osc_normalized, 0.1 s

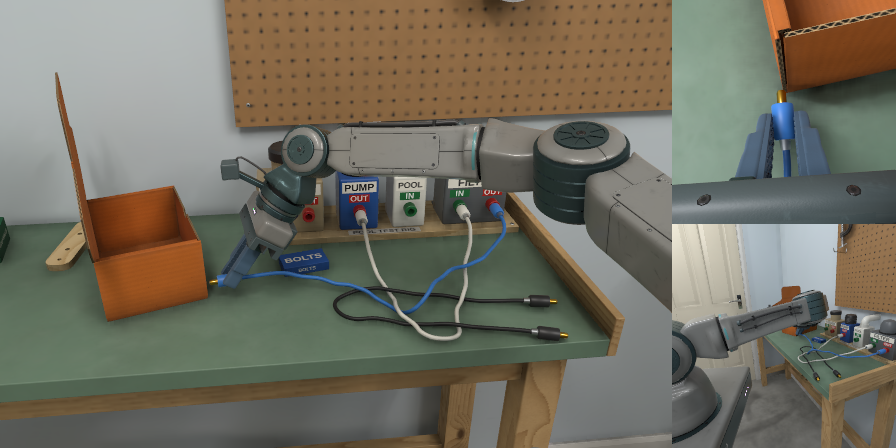R 392 646 857, -30 50 -81, 85 53 1, 16. Camera -285 277 1333, 85 26 -46, 28 -96 -1

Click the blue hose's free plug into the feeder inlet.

[0.015, -0.013, 0.032, -0.001, 0.002, -0.100, 1.00]
